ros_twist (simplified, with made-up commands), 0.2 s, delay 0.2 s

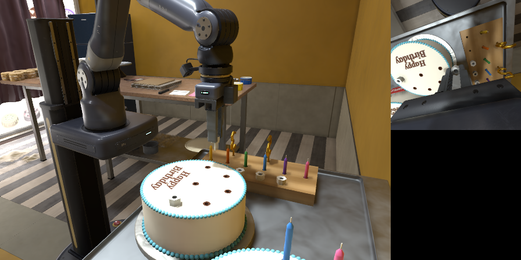R 552 -91 157, -1 0 -100, -13 99 0, 19. Base. Camera 825 -585 378, -52 78 -35, 84 54 -2

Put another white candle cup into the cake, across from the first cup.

twist: {linear: {x: 0.015, y: -0.072, z: -0.021}, angular: {x: 0.00, y: 0.00, z: 0.00}}
gripper: {position: 0.015}
cmd_vel: {linear: {x: 0.000, y: 0.000}, angular: {z: 0.00}}
